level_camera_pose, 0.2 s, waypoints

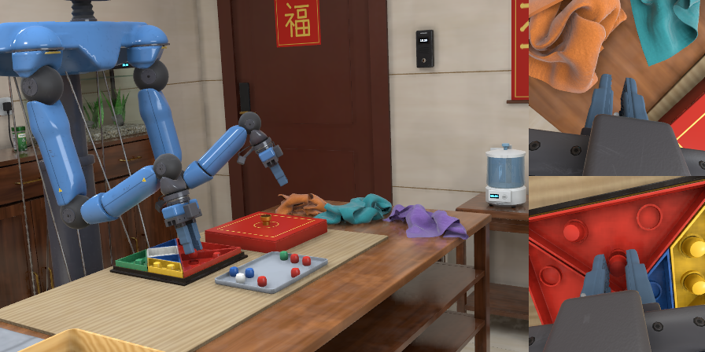R -220 503 1793, 24 95 -17, -58 0 -82, 22. L 36 434 2312, 44 90 1, -2 2 -100, 13. Base. Camera 1386, -1 18 98, 100 6 0
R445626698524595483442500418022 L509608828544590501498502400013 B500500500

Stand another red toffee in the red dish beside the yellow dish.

R445629699524595483442500418000
